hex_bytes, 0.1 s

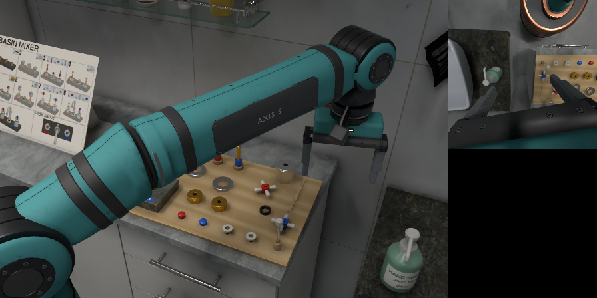R 206 505 630, 0 100 0, -98 0 20, 110. Base. Camera 779, -1 58 81, 100 1 0

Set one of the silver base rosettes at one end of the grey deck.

8037FC8047FF800801000800800800
